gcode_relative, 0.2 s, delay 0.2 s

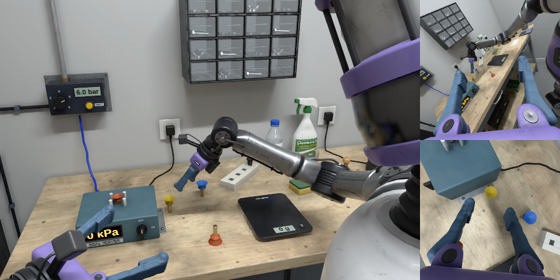R 627 -363 128, 58 11 -81, 11 -99 -6, 59. L 385 87 306, -8 -99 -7, -96 10 -28, 100. Camera 74 360 608, 50 -78 -36, -84 -54 -2

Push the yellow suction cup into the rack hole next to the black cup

T1 G91 G1 X15.8 Y2.7 Z-9.6 A-1.2 B2.2 C-1.8 S59.4
